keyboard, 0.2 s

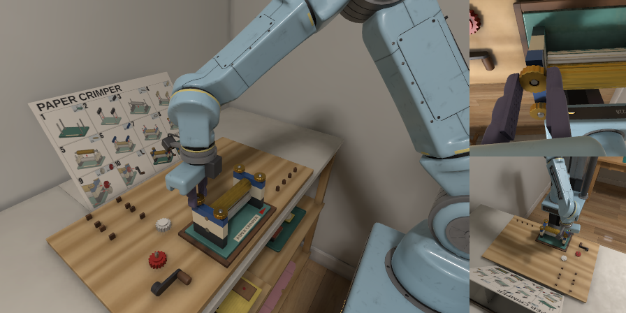R -63 342 410, 0 100 0, 45 0 89, 25. Camera 1277, 1 52 85, 100 -2 0

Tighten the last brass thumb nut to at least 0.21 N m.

> d3 f1 s3 e20 x25
